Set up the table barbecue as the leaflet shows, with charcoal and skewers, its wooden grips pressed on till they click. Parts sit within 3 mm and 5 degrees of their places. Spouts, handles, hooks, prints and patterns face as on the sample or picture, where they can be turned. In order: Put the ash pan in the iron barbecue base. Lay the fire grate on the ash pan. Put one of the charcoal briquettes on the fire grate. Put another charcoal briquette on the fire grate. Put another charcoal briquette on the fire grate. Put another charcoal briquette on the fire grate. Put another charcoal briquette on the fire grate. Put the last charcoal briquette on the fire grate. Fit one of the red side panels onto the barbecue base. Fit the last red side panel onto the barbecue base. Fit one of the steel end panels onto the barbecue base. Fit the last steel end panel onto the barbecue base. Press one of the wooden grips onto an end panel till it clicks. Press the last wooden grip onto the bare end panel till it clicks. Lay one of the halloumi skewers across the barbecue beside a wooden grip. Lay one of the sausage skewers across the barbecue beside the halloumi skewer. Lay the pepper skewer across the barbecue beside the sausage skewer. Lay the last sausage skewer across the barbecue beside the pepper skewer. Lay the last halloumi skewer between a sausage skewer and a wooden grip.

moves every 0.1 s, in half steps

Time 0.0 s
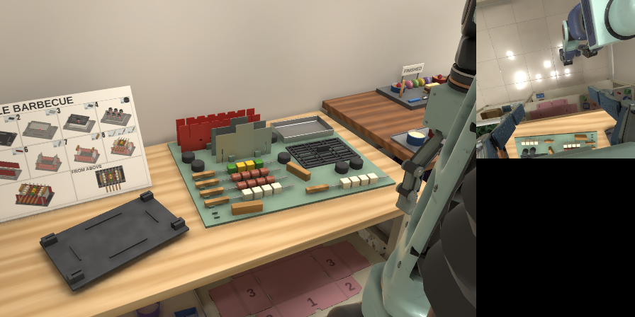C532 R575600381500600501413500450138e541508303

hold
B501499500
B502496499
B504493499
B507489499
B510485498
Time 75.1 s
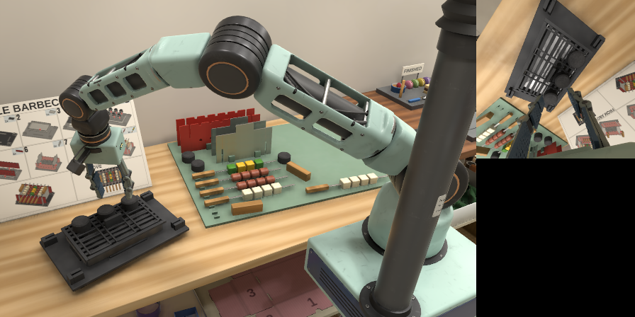C532 R423652454500596527400498507058e495552398

R585508562495500498500
R585510562496500499500
R584510560494500500500
R581508559494500500500
R581508559495500498500
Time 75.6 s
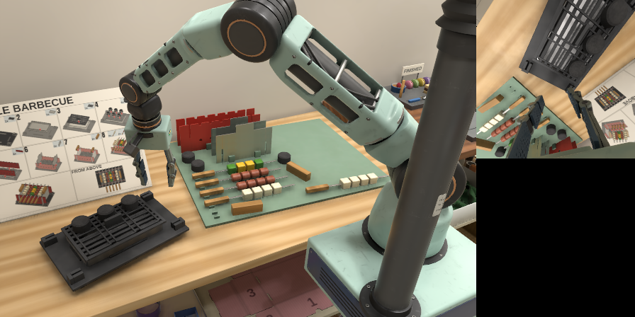C532 R446654471500598521400499506058e504541407

R584510560495500498500
R583510562494500500500
R583510562494500500500
R585510562494500500500
R581510559494500500500
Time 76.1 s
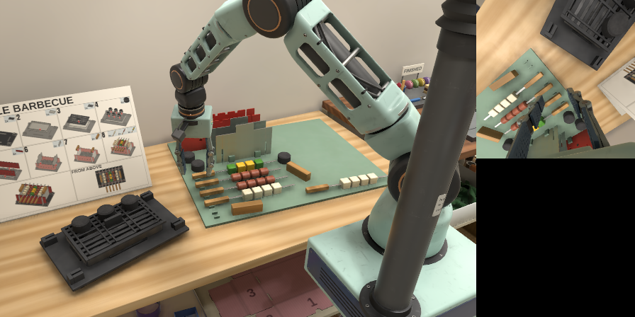C532 R472657490500599515400499506058e513536421

R581508559496500499500
R584510560496500499500
R584510560494500500500
R582510561494498500500
R582508561494498500500
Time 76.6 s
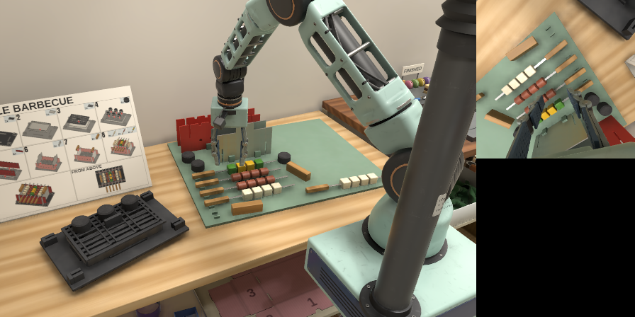C532 R495660507500600510400499505058e522536436

R585510562494500500500e530514549
R582510561496500499500e527516548
R582510561496500499500
R582510561494500500500
R582510561494500500500
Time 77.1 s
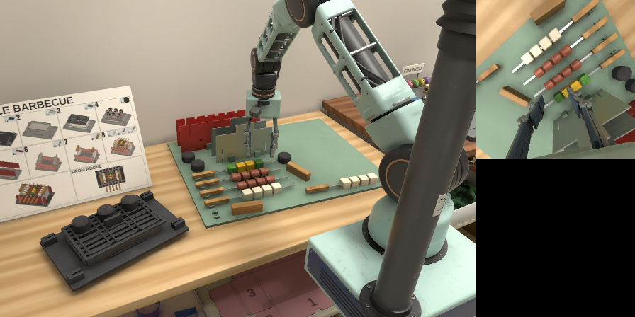C532 R515662522500600504400500505058e532540450

R582510561496500499500
R579508557496500499500
R567508549
R548506536498500501500
R529504522
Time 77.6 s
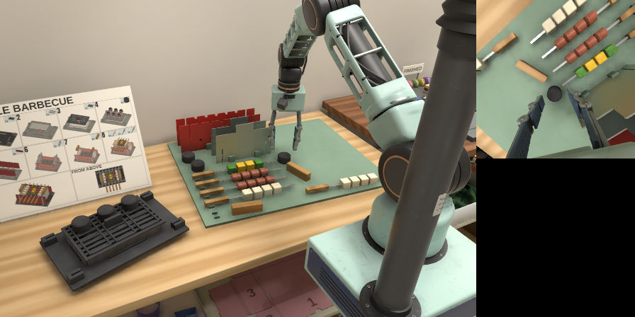C532 R536665537499600500400499505058e542548462

R512502511
hold
R500498500
hold
hold
hold
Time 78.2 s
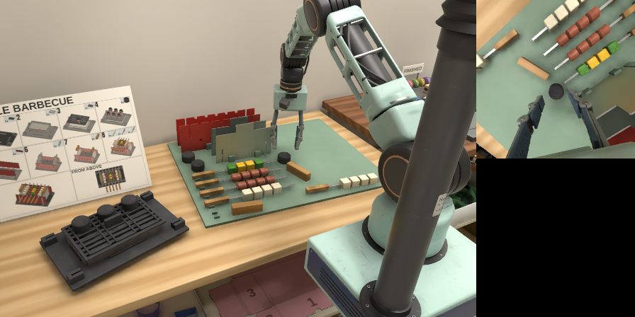C532 R537665537500600500400500505058e543548463

R498508501
R498516501
R498526501
R499532503
R501534502
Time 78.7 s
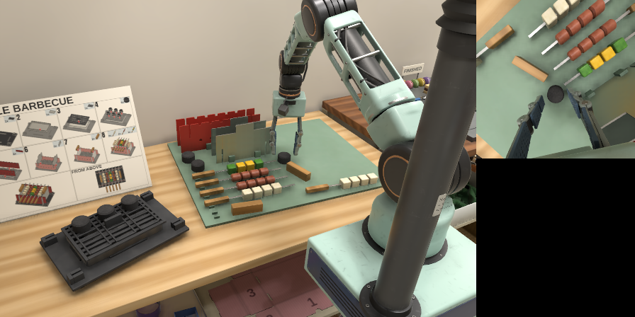C532 R536671538500600500400500505058e542551465

R500530500
R499524498
R500516500
R500508500500500500500
hold
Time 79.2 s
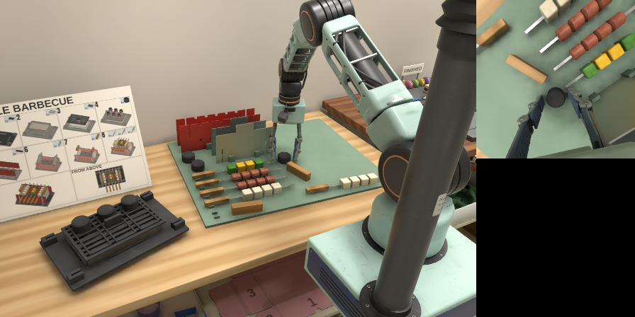C532 R536676538500600500400500505058e542554467

hold
R500500500500500500477
hold
hold
hold
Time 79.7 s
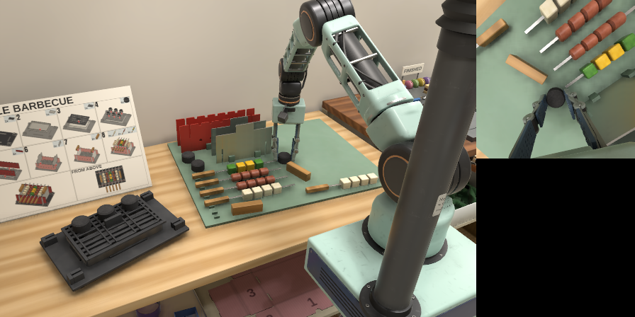C532 R536676538500600500400500505041e542554467

hold
hold
R500500500500500500492
hold
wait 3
R500488500
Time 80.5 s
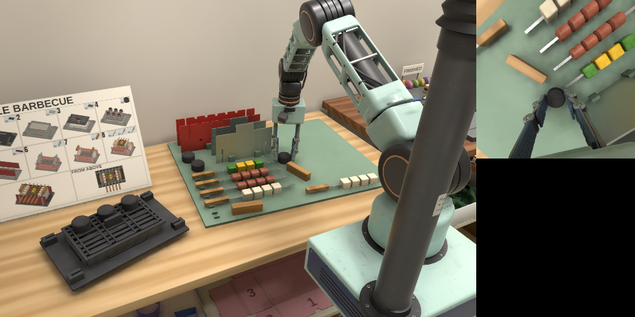C532 R536676538500600500400500505041e542554467

R497472499
R485456488500498500500
R469448472
R447456451499494498500
R432472437499492498500
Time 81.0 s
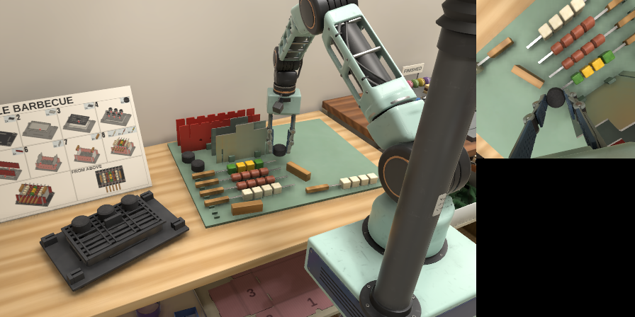C532 R531666533500600501400500503041e539546460

R425482430498492501500
R425484430498492501500
R425486430500492500500e464476451
R423488431500492500500
R423490429497490499500
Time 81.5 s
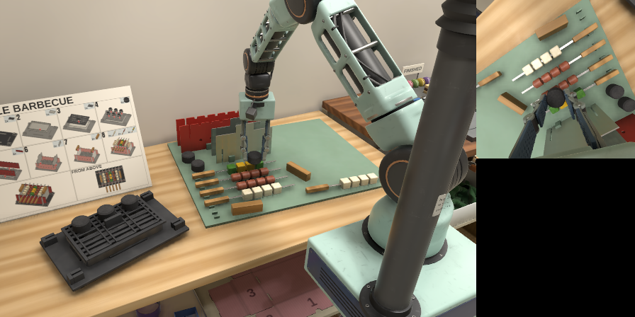C532 R511661514500600501400500495041e530537446

R425490429497490499500
R425490429498492501500
R423488429500492500500
R423488431500492500500
R425490429498492501500
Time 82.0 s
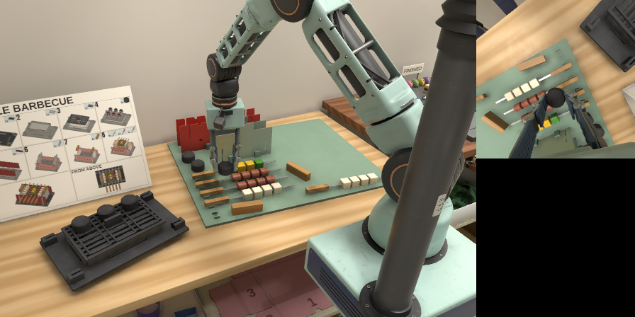C532 R487658493501600500401501486041e523534434

R422490427498492501500
R423488429501492502500
R425488430501492502500
R425488430498490501500
R423492431498490501500
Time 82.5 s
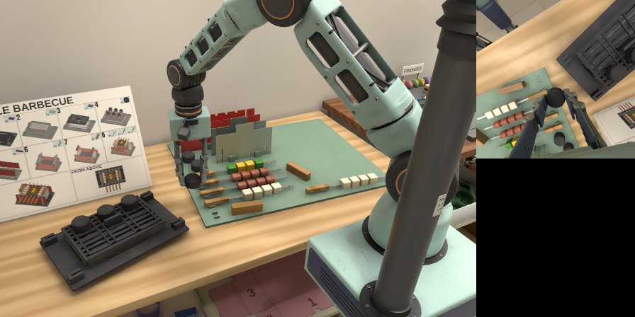C532 R468655475500600500402500479041e517533423

R423494429500492500500
R423496429500492500500
R425502430500492500500
R430512437501492502500e465526466
R441522444501492502500e465528472
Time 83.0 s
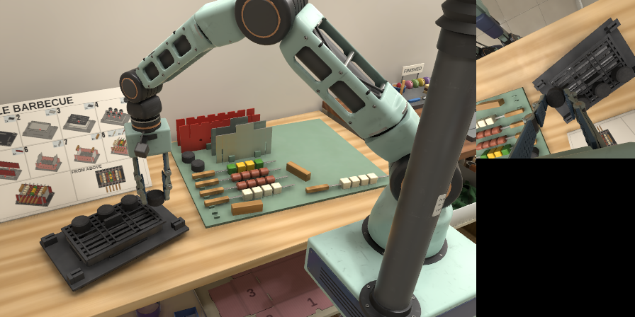C532 R446655454501600500405500470041e508539414

R462526464
R485526486
R497516499
hold
hold
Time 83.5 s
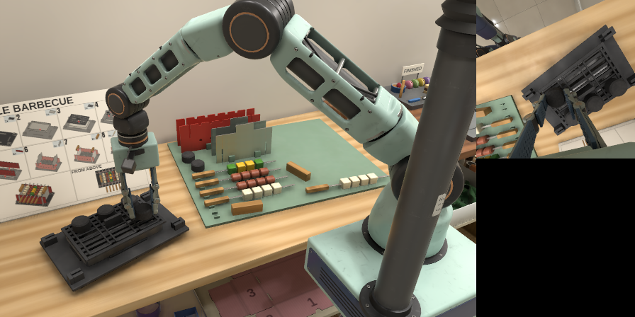C532 R440660449500600500405500469041e504542412

hold
R499506503
R499512503
R501516502
R501516502
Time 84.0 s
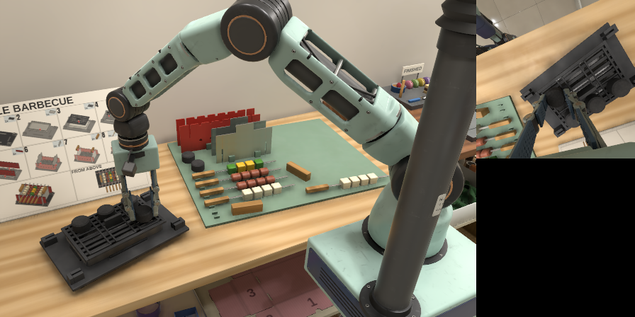C532 R440663449500600500405500469041e504543413

R501514502
R500510500500500500510
hold
hold
hold
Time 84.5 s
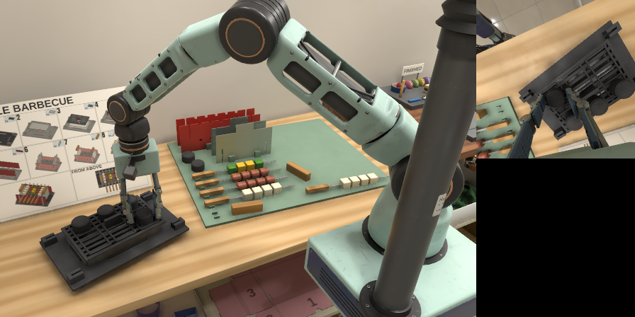C532 R440664449500600500405500469051e503544413

hold
hold
R500488500
R500472500
R501452504
R503440516500500500507
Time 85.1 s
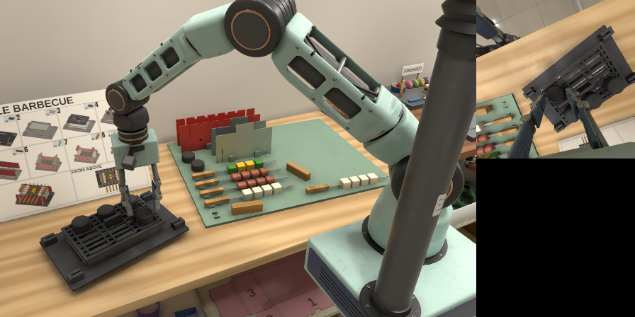C532 R440658450500600500405500469051e505541412

R511458549503500501500
R518486583504498501500
R521504598504498501500
R521510598505500502500
R520512597505500502500
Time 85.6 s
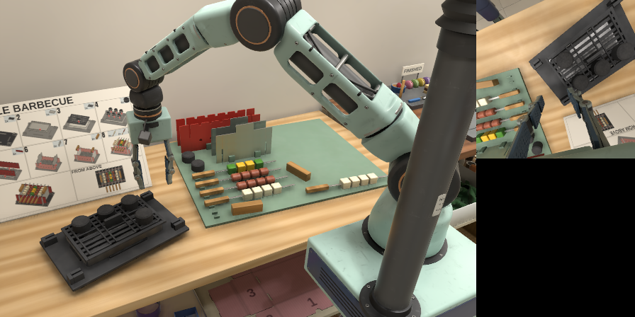C532 R446654473498600504405500468058e507542421

R521514598505500502500
R520516597507500502500
R520516597507500502500
R520516597507498502500
R520516595505498502500
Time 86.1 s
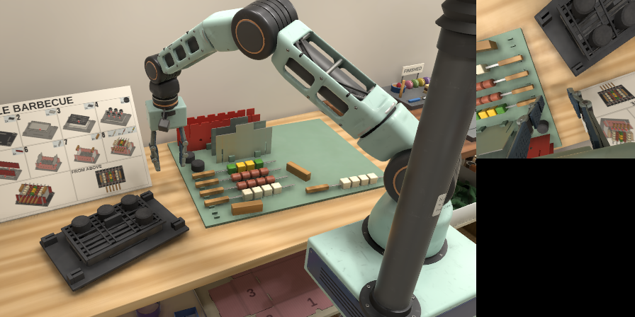C532 R451658500497600509406500467058e508550435

R520516597505500502500
R519516597507500502500
R519516597507500502500
R520516597507500502500
R520514588505498502500
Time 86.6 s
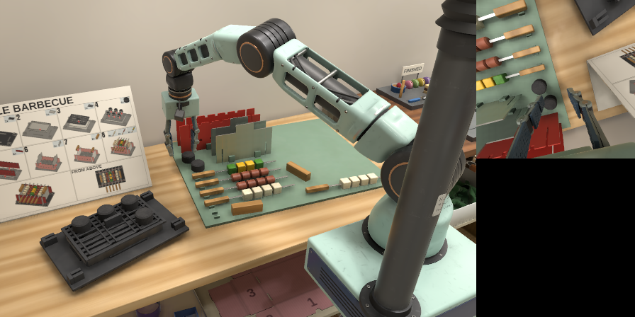C532 R457663527496599514406501467058e511564450

R515512575505498502500
R510508554505500502500
R505506534
R503502516
hold
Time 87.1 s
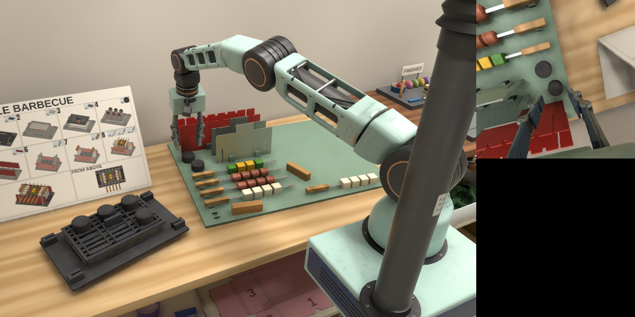C532 R459664538494599516406500466058e514575458

hold
hold
hold
R497506499
R497514499
R499526498
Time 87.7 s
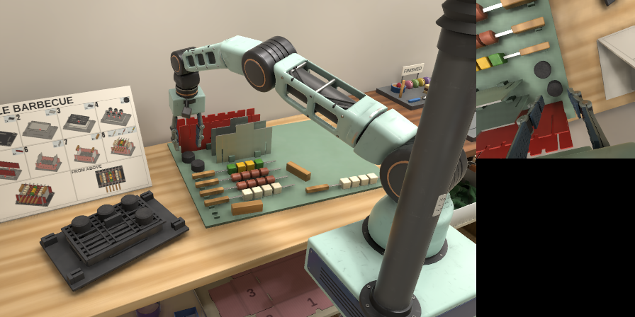C532 R459665537494599516406500466058e513575458

R499534498
R499536498
R497530499
R500522500
R500518500
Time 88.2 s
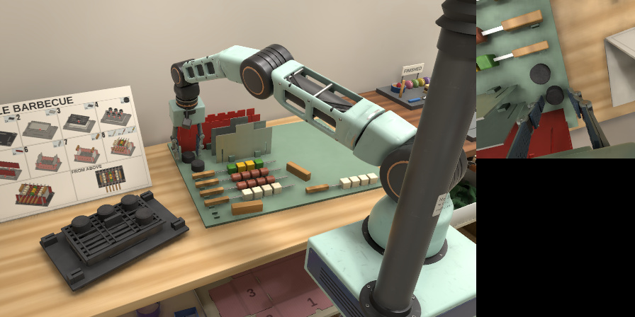C532 R459674537494599516406500466058e513580458

hold
R500502500
R500500500500500500477
R500500500
hold
